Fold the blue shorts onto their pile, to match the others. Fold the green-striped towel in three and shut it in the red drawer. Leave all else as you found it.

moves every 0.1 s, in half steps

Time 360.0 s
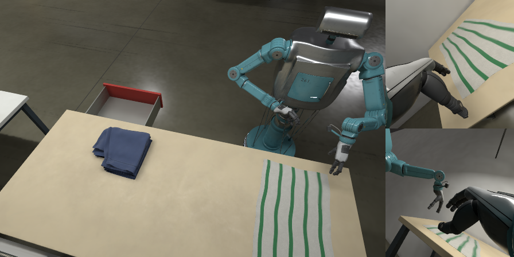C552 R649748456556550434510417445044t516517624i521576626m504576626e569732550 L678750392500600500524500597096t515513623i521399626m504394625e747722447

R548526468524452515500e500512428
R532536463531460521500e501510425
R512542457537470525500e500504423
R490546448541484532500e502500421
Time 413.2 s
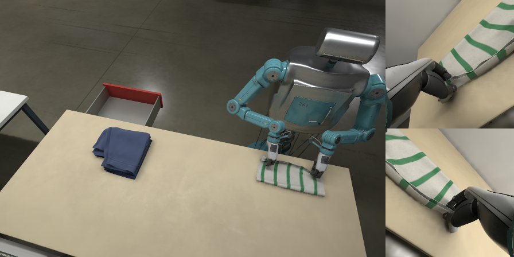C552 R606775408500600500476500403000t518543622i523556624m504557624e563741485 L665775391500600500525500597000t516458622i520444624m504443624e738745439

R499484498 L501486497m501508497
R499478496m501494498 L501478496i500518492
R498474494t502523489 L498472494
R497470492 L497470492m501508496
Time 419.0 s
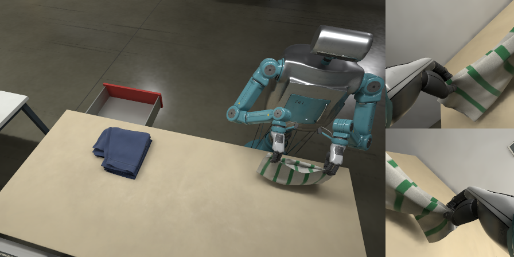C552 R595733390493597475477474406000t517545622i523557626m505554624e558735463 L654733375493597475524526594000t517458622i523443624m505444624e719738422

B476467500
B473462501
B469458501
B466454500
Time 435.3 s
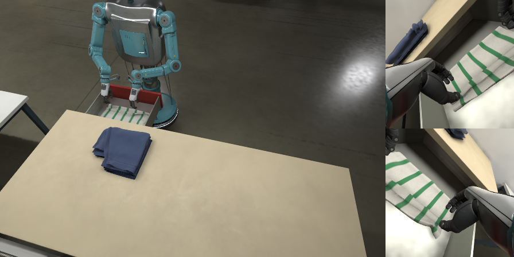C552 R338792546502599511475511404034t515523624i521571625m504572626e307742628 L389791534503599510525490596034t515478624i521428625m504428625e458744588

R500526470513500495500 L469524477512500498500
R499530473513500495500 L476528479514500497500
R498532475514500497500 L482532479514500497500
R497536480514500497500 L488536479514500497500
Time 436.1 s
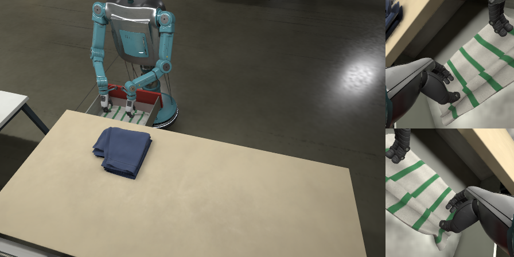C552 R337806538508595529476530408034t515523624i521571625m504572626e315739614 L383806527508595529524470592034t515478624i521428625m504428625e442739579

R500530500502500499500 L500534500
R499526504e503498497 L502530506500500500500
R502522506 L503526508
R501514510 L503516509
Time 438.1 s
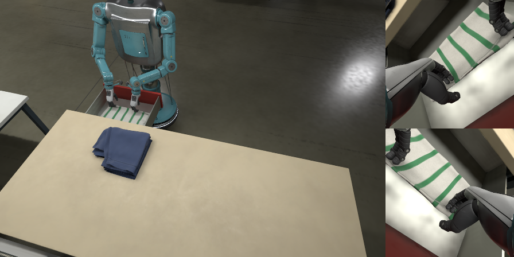C552 R342809557508595530476531408034t515523624i521571625m504572626e311744630 L387809545508595530524469592034t515478624i521428625m504428625e452746591

R506498523 L506496521
R506496521 L506496521
R504490518 L505492520
R503484514 L503482514
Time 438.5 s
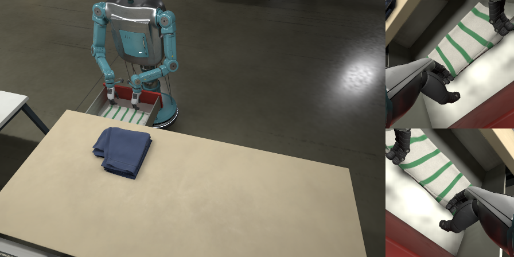C552 R343808561508595530476531408034t515523624i521571625m504572626e310745633 L388808549508595530524469592034t515478624i521428625m504428625e455747594

R503474509e488496502 L501474510
R501462502 L501462502
R499452496 L501454496
R499446490 L498446488
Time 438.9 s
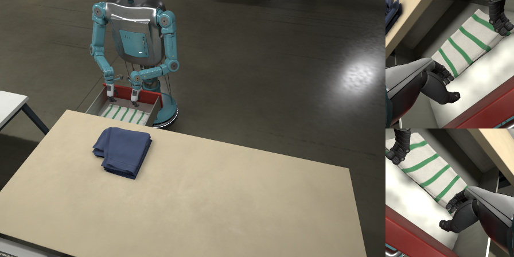C552 R344800562508595530476531408034t515523624i521571625m504572626e307744633 L389800551508595530524469592034t515478624i521428625m504428625e456746594

R497442486 L496442484
R496442482 L495442485
R496446482 L495446485
R499466490 L497466491
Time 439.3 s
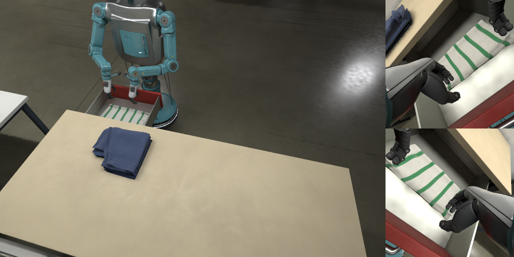C552 R343788559508595530476531408034t515523624i521571625m504572626e306742629 L388788548508595530524469592034t515478624i521428625m504428625e454745590

R499486496 L499486496
R500498500
hold
R500498500498500501500t500497500i500503500m500503499 L500500500t500503500i500497500m500497500
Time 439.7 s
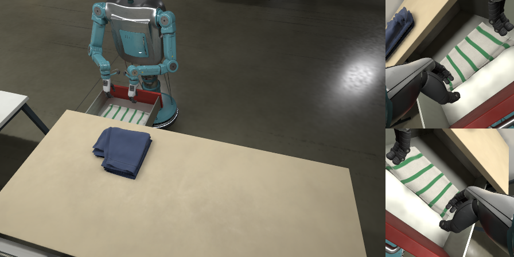C552 R343786559508595530476531408034t515523624i521571625m504572626e306742628 L388787547508595530524469592034t515478624i521428625m504428625e454745589

R498486501494500502500 L502490499496500501500
R495470504489500504500m500502500 L502478499492500503500m500498500e514498497
R493458505484500504500 L504468501489500504500
R490454508482500504500 L506464500486500503500
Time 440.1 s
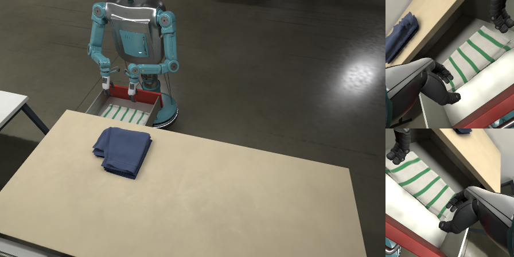C552 R342781559506597523476523406039t515520624i521574625m504574625e304741631 L388783547506597525524474594040t515480624i521426625m504426625e456745589

R489452510479500506500 L508462499486500503500
R487454511477500506500 L511460496484500504500
R486464514475500507500 L515460495482500504500
R481472518475500507500e470490541 L518460496480500505500
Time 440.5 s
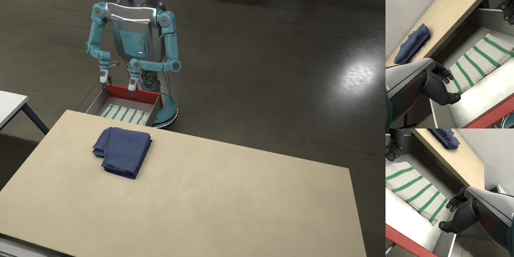C552 R339772560502600506475506403040t515520624i521574625m504574625e299741637 L390774546503599513525486596040t515480624i521426625m504426625e460744589

R478480523473500508500e465486551 L520462495480500505500
R476482528473500508500 L523464494482500504500
R475484537473500508500 L529466492482500504500
R472486542473500508500 L533468490480500505500
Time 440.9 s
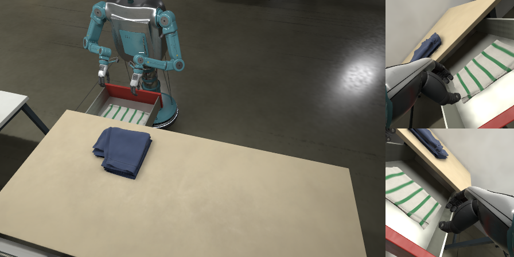C552 R334767566496599486475486404040t515520624i521574625m504574625e292737649 L395766544500600500525500597040t515480624i521426625m504426625e467744591

R471490544475500507500 L536472489482500504500
R471492544475500507500 L536476489482500504500
R472496542477500506500 L536480489484500504500
R474498541480500505500 L535484492486500503500
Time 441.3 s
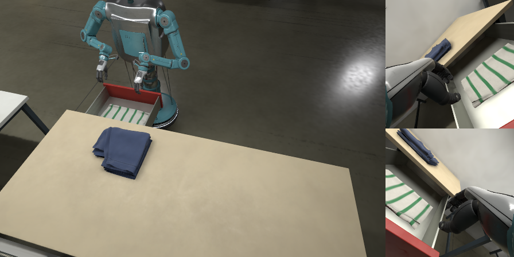C552 R328765574492594468477467408040t515520624i521574625m504574625e286730665 L403761541496599487525514596040t515480624i521426625m504426625e476742593

R477500538484500504500 L533486490488500502500e542484504
R481500530486500503500 L526490491491500503500
R490500519491500503500 L515494495494500502500
hold
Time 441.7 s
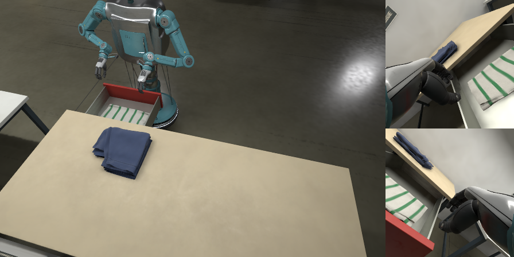C552 R324765580490591459478458412040t515520624i521574625m504574625e282723673 L408759539494598480525521595040t515480624i521426625m504426625e484739594

R498500501
hold
B500501500
B498507500
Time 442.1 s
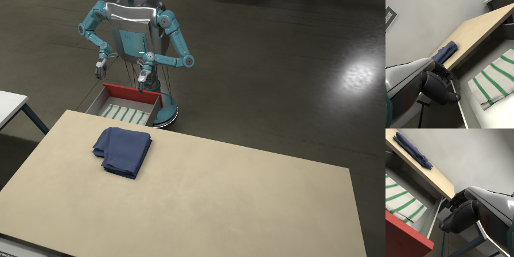C552 R324765580489590459478457412040t515520624i521574625m504574625e282723673 L408759539495598480525521595040t515480624i521426625m504426625e484739594

B494519501
B490533502
B487545502
B485553502
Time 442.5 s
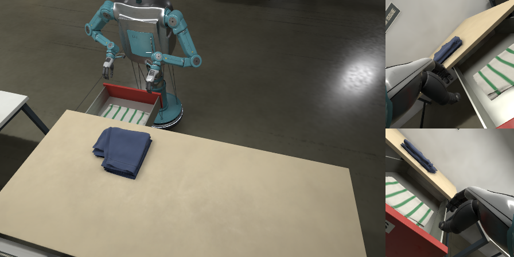C552 R337765580490590459478457412040t515520624i521574625m504574625e295723673 L422759540495598480524521595040t515480624i521426625m504426625e497739595

B483557503
B483557503
B484554502
B486548502
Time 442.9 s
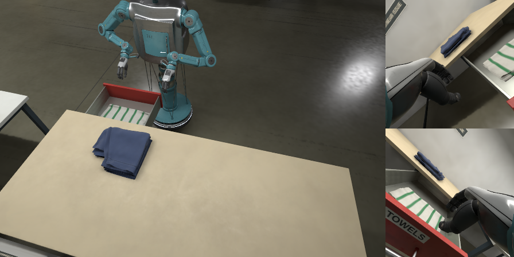C552 R367765581490590459479457412040t515520624i521574625m504574625e321723673 L452759541495598480523521595040t515480624i521426625m504426625e523739597

B488539502
B492528501
B496514501
hold
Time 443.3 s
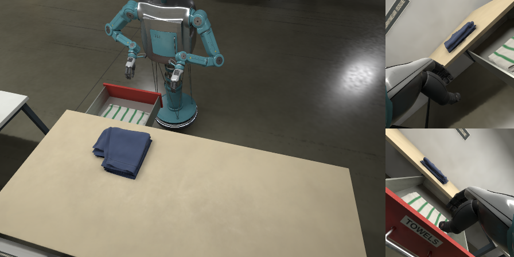C552 R378765581490590459479457412040t515520624i521574625m504574625e334723673 L463759541495598480523521595040t515480624i521426625m504426625e537739598

hold
hold
hold
hold
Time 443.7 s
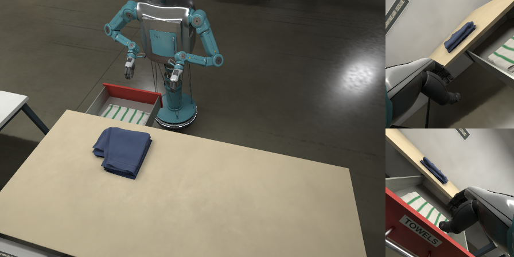C552 R377765581490590459479457412040t515520624i521574625m504574625e334723673 L462759541495598480523521595040t515480624i521426625m504426625e537739598

hold
R501502502
R503508508496500501500
R505514515494500502500
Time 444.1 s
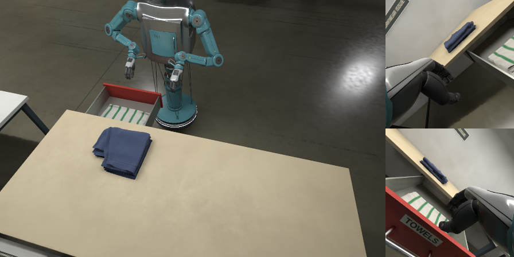C552 R377765581490590458479457412040t515520624i521574625m504574625e334723674 L462759541495598480523521595040t515480624i521426625m504426625e537739598

R506520523492500503500
R507526527490502501500
R507530527488502502500
R509532527488502502500
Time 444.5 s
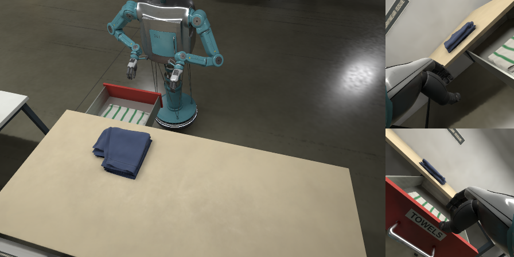C552 R379771587488586451479449416040t515520624i521574625m504574625e338724680 L462759541495598480523521595040t515480624i521426625m504426625e537739598

R508534525488500502500
R507538521486500503500
R505542515487502504500
R504546511489502504500
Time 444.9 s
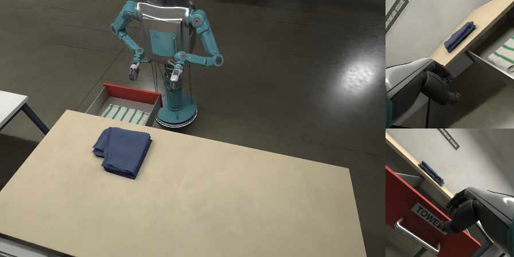C552 R380778590486581444480442421040t515520624i521574625m504574625e343726684 L462759541495598480523521595040t515480624i521426625m504426625e537739598

R503550508489500504500
R502552506488500502500
R503554503490500501500
R503554501491500503500
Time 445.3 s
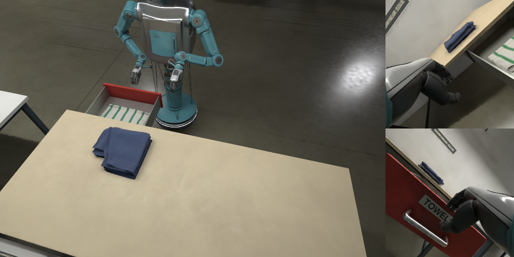C552 R381790591484575436481434427040t515520624i521574625m504574625e348730684 L462759541495598480523521595040t515480624i521426625m504426625e537739598

R503554501491500503500
R501552504490500501500
R501546502492500501500
R499540498492500503500
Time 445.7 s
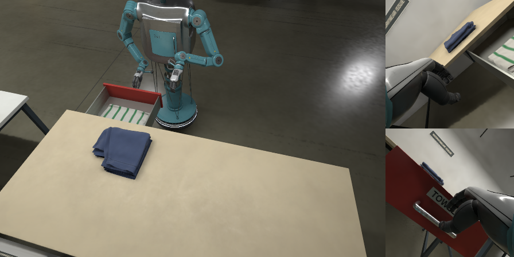C552 R381799592483571431482429432040t515520624i521574625m504574625e354736680 L462759541495598480523521595040t515480624i521426625m504426625e537739598

R497536492
R497530484
R494526477
R493522473
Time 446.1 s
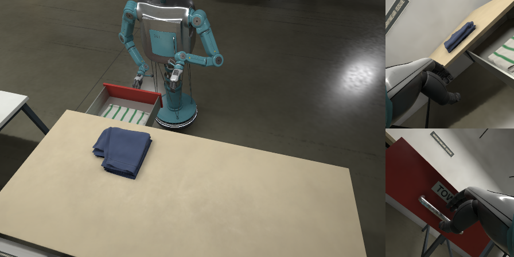C552 R380807588482569430483428433040t515520624i521574625m504574625e357740675 L462759541495598480523521595040t515480624i521426625m504426625e537739598

R493518473
R494516477
R496510487
hold
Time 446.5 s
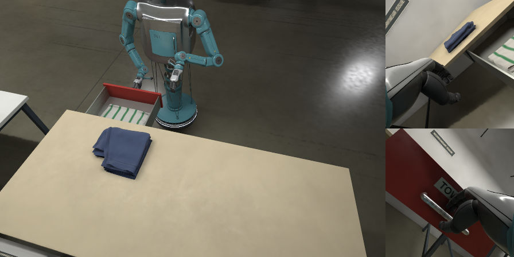C552 R379809584482569430483428433040t515520624i521574625m504574625e359742671 L462759541495598480523521595040t515480624i521426625m504426625e537739598

hold
Rt500502500i500498500m500497500
Rt500505500i500496500m500495500
Rm500495500
Rt500504500i500496500m500495500
Rt500503500i500496500m500495500
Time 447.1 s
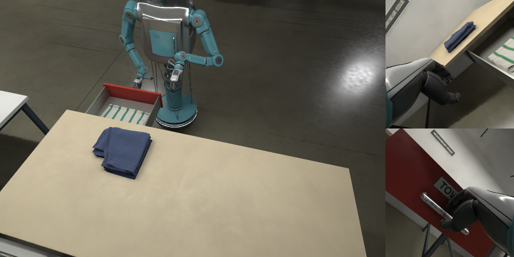C552 R379809584482569430483428433030t515524624i521570625m504569625e359742671 L462759541495598480523521595040t515480624i521426625m504426625e537739598

Rt500503500m500495500
Rt500503500i500496500m500495500
Rt500503500i500496500m500495500
Rt499503500m500495500
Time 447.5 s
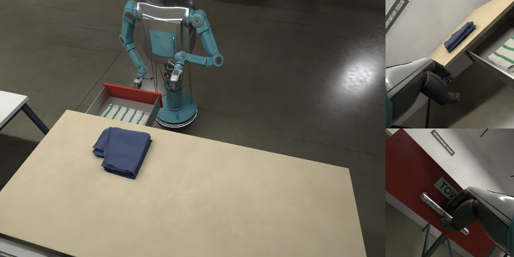C552 R379809584482569430483428433022t516527624i521566625m504563625e359742672 L462759541495598480523521595040t515480624i521426625m504426625e537739598

Rt499504500i500496500m500495500
Rt500504500i500496500m500495500
Rt500501500i500496500m500495500
Rt500499500i500496500m500495500
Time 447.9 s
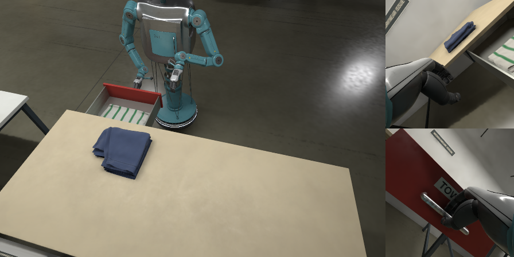C552 R379809584482569430483428433013t515530624i521560625m504556626e359742672 L462759541495598480523521595040t515480624i521426625m504426625e537739598

Ri500496500m500499499
Ri500496500m500500499
R500500500i500496500
Ri500496500
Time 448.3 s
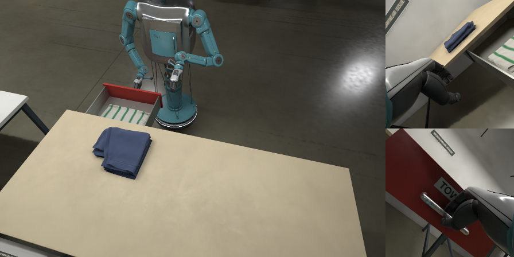C552 R379809584482569430483428433012t515529624i521556625m504556625e359742671 L462759541495598480523521595040t515480624i521426625m504426625e537739598

Ri500495500
Rt501508498i499496498m500498499
Rt502520494i499489495m500494497
Rt503530488i498483490m500490495
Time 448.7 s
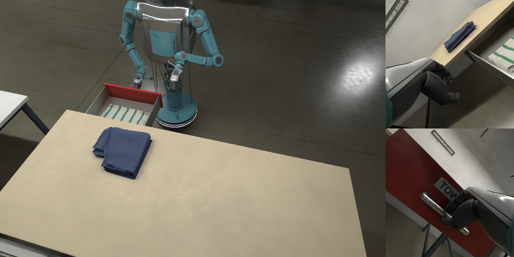C552 R379809584482570430483428433008t515532624i522554625m504555625e359742671 L462759541495598480523521595040t515480624i521426625m504426625e537739598

Rt503531487i498481490m501490495
Rm501490495
hold
Ri495482491
hold
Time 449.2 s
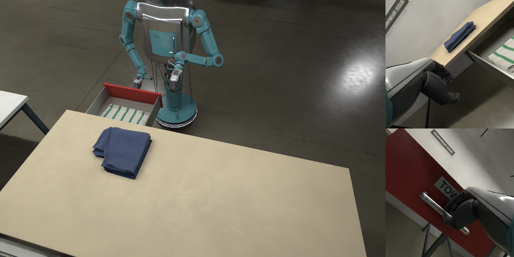C552 R379810584482570431483428433006t515533624i523553625m504554624e359742671 L462759541495598480523521595040t515480624i521426625m504426625e537739598

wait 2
B501499500
B502499500
B504500500
B505500500
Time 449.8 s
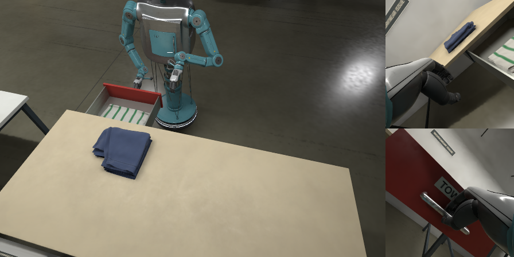C552 R379810584482570431483428432006t515533624i522553624m504554624e358742671 L462759541495598480523521595040t515480624i521426625m504426625e536739597

B507500500
B508500500
B509500500
B509500500
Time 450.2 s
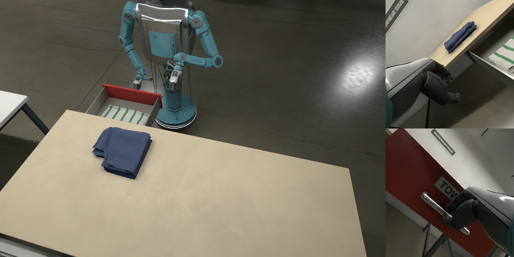C552 R378810581482570431483428432005t515532624i521552624m504553624e357742668 L461759537495598480523521595040t515480624i521426625m504426625e536739594

B509500500
B510500500
B511500500
B510500500
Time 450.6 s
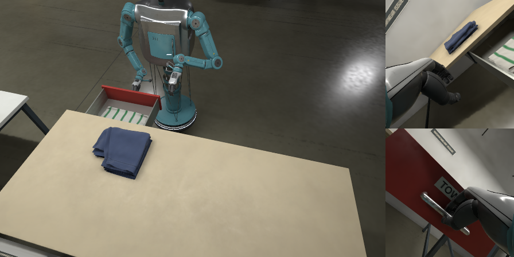C552 R377810577482570431483428432005t515532624i521552624m504553624e356742663 L460759534495598480523521595040t515480624i521426625m504426625e535739589

B509500500
B509500500
B509500500
B508500500
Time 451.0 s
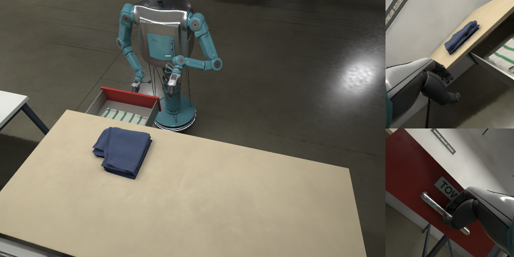C552 R376810572482570431483428432005t515532624i521552624m504553624e356742660 L459759529495598480523521595040t515480624i521426625m504426625e534739585

B506500500
B505500500
hold
B502500500
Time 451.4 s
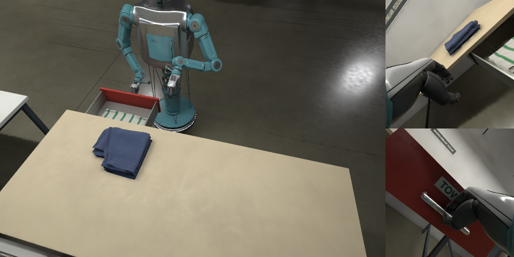C552 R375810570482570431483428432005t515533624i521552624m504553624e355742657 L459759527495598480523521595040t515480624i521426625m504426625e533739583

hold
B501500500
B502500500
B504500500
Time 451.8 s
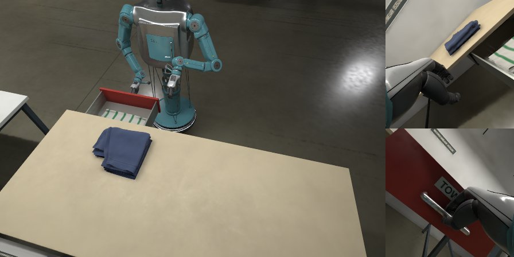C552 R375810570482570431483428432005t515532624i521552624m504553624e355742657 L458759527495598480523521595040t515480624i521426625m504426625e533739583

Rt504531487i498484493 B506500500
B507500500
B508500500
B509500500
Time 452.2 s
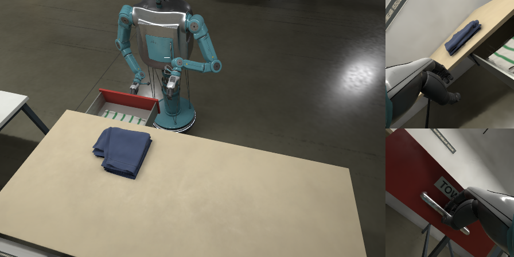C552 R374810567482570431483428432005t516532624i524552625m504553624e354742654 L458759524495598480523521595040t515480624i521426625m504426625e532739580

B510500500
B510500500
B510500500
B510499500
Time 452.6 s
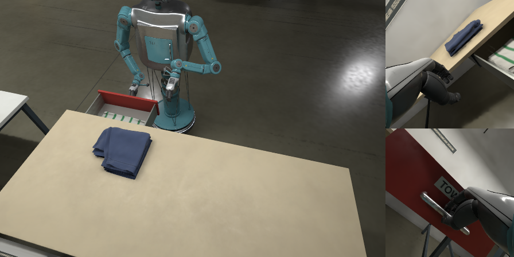C552 R373810563482570431483428432005t516532624i524551625m504553624e353742650 L457759519495598480523521595040t515480624i521426625m504426625e531739576

B510499500
B510500500
B509500500
B508500500
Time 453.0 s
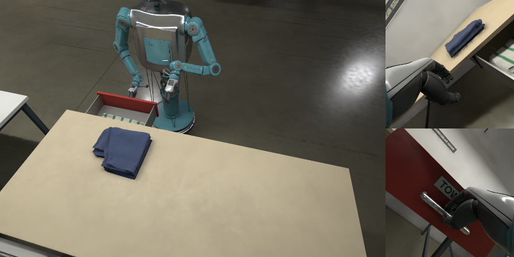C552 R372810558482570431483428432005t516532624i525551625m504553624e352742646 L456759515495598480523521595040t515480624i521426625m504426625e530739572

Rt504531486i495484491 B507500500
B505500500
B504500500
hold
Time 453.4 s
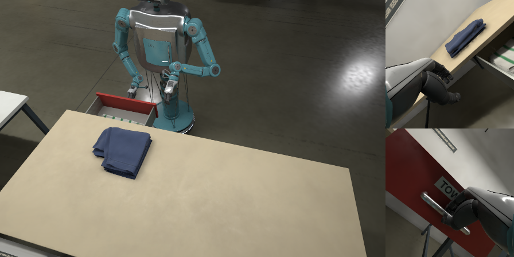C552 R372810556482570431483428432005t515533624i521552624m504553624e351742643 L455759513495598480523521595040t515480624i521426625m504426625e529739569

B501500500
B501500500
B502500500
B504500500
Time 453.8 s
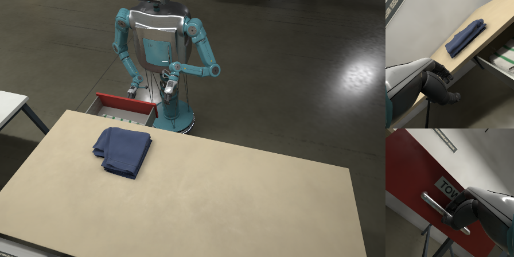C552 R372810556482570431483428432004t515533623i521551624m504553624e351742643 L455759512495598480523521595040t515480624i521426625m504426625e529739569

Ri498485493 B505500500
B507500500
B508500500
B509500500
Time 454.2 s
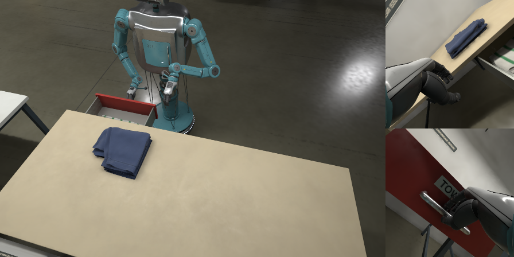C552 R371810553482570431483428432003t517533624i527549624m505551623e351742640 L454759510495598480523521595040t515480624i521426625m504426625e529739566

B509500500
B510500500
Rt503531486i493486492m500494497 B510500500
B510500500
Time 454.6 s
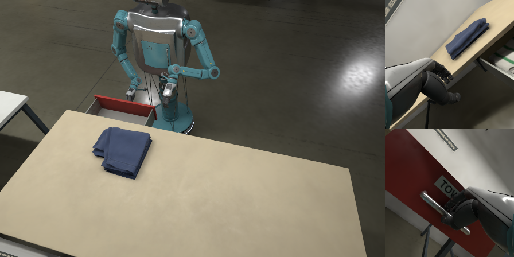C552 R370810549482570431483428432003t517533624i526550624m505551623e350742636 L453759506495598480523521595040t515480624i521426625m504426625e528739562

B510500500
Ri500487494 B509500500
B508500500
B508500500
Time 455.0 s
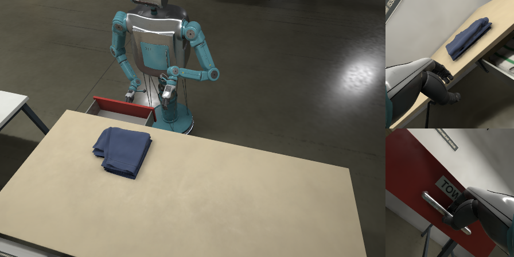C552 R369810545482570431483429432001t515534623i517550623m504551623e349742632 L452759502495598480523521595040t515480624i521426625m504426625e527739558

B507500500
B505500500
B504499500
hold
